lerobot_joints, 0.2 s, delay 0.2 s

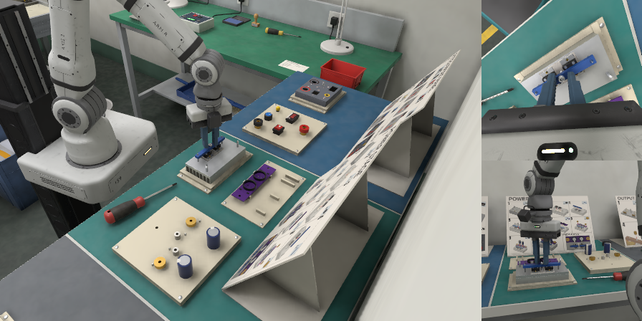R joints -12 7 127 0 46 -126, 426 78 76, -1 0 -100, 67 75 -1, 18. Torso joints 418. Camera 790 -610 671, -28 71 -65, 92 39 3
{"j1.pos": -12.0, "j2.pos": 6.8, "j3.pos": 127.4, "j4.pos": 0.2, "j5.pos": 46.3, "j6.pos": -126.3, "grip.pos": 16, "t1.pos": 417.9}

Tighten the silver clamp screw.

{"j1.pos": -12.0, "j2.pos": 6.8, "j3.pos": 127.5, "j4.pos": 0.2, "j5.pos": 46.1, "j6.pos": -169.0, "grip.pos": 6, "t1.pos": 417.9}
